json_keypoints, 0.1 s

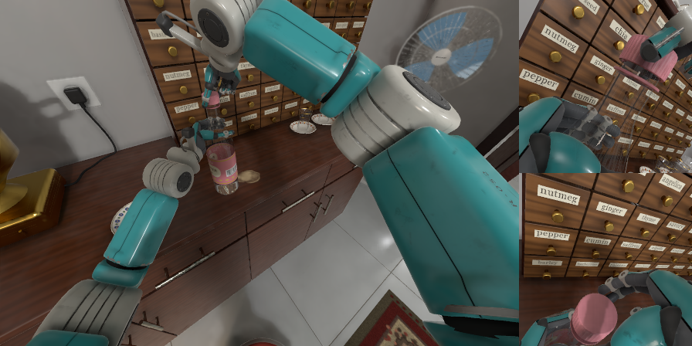R 487 -28 257, 20 42 -89, 90 -44 0, 45, tips 10 3 82, 16 58 83, 4 59 83, -6 27 44, -14 26 39. L 498 -43 191, 32 -95 0, -93 -31 -18, 31, tips 11 0 83, 14 -42 83, 3 -40 83, -8 -46 81, -18 -66 69. Camera 133 -23 377, 70 -20 -68, -27 -96 0
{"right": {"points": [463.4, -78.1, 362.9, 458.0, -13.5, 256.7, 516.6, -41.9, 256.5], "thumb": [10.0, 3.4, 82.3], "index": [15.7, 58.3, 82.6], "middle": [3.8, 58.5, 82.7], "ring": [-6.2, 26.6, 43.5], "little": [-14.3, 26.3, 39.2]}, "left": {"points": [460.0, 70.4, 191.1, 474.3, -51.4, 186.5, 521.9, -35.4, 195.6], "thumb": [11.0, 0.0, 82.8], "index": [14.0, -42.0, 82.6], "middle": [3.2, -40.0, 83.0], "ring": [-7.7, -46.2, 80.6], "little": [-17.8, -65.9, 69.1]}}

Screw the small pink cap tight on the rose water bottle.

{"right": {"points": [480.7, -82.8, 362.6, 456.8, -22.5, 256.6, 521.2, -32.8, 256.2], "thumb": [9.9, 3.4, 82.3], "index": [15.7, 57.8, 82.6], "middle": [3.8, 58.9, 82.8], "ring": [-6.2, 26.8, 42.8], "little": [-14.3, 26.3, 39.3]}, "left": {"points": [459.7, 70.8, 189.3, 481.1, -48.6, 186.3, 514.7, -37.3, 192.7], "thumb": [8.4, -11.3, 83.7], "index": [13.3, -33.6, 80.3], "middle": [3.2, -36.0, 81.2], "ring": [-8.2, -42.6, 79.8], "little": [-17.9, -66.5, 69.3]}}
